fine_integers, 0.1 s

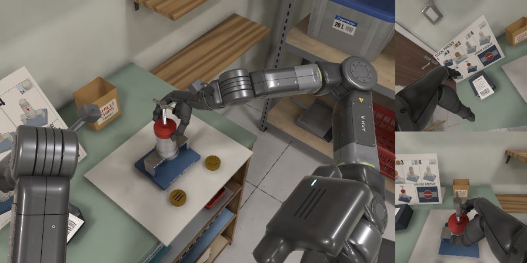R 555 -246 169, 26 53 -81, 89 -45 0, 64, tips 15 7 124, 24 86 125, 6 86 126, -10 40 65, -22 40 58. L 600 90 298, 0 0 -100, -100 0 0, 96, tips 15 12 123, 21 -106 124, 4 -106 125, -13 -107 122, -28 -104 102. Base. Camera 199 253 858, 31 -58 -76, -87 -49 2
55505,-24582,16911,-23066,-14258,-7462,6355,1507,738,12425,2374,8603,12524,590,8584,12569,-972,4019,6502,-2173,3955,5803,60043,9032,29806,-22219,22208,49,9600,1508,1200,12309,2107,-10565,12424,399,-10619,12530,-1253,-10690,12154,-2812,-10438,10222,0,0,0

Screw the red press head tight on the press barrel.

55775,-24622,16925,-19702,-17549,-6458,6405,1511,730,12425,2369,8677,12525,591,8569,12567,-972,4017,6521,-2076,3961,5891,60078,9089,29794,-22229,22214,54,9600,1508,1200,12309,2107,-10565,12424,399,-10619,12530,-1253,-10690,12154,-2812,-10438,10222,9,-1,-1
